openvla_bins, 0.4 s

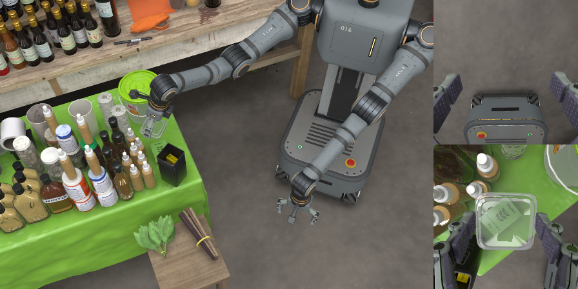R -218 -65 1660, -25 47 85, 34 -78 53, 75. L 284 259 1750, 3 58 81, -92 -31 25, 106. Camera 2056, -3 -58 -81

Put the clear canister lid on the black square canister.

133 132 96 130 92 84 167 128 128 128 128 128 128 255
